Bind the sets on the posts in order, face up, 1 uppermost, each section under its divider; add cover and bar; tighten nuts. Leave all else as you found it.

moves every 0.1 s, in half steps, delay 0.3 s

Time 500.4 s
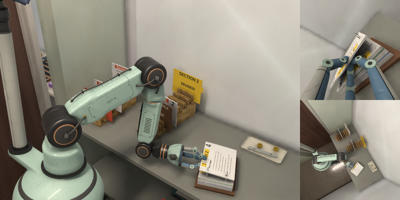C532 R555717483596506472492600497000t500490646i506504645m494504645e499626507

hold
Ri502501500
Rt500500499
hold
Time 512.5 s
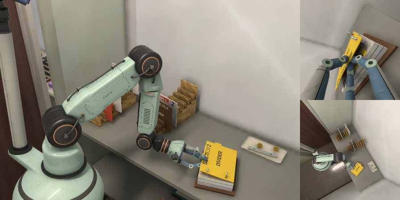C532 R554716482593522471483597517004t500488646i508504645m493505646e495616504

hold
R490500504i501501501
R477498508
R464492513m499500500
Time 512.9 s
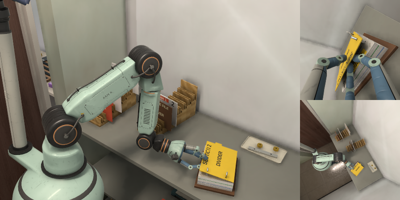C532 R554716482593522471483597517017t500482646i514508646m487508646e495616504

R452484517500502500500
R445476529506506502500
R440470544511512505500
R437466558515518506500
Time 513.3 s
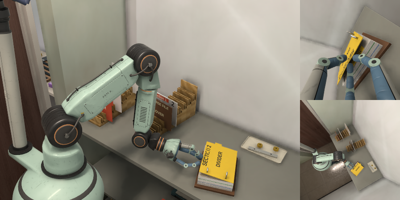C532 R547714484593522470483597517018t500483646i514508647m485508647e491614508

R434462570520522509500
R430456579525526508500
R426454588528530510500
R424454594532532511500
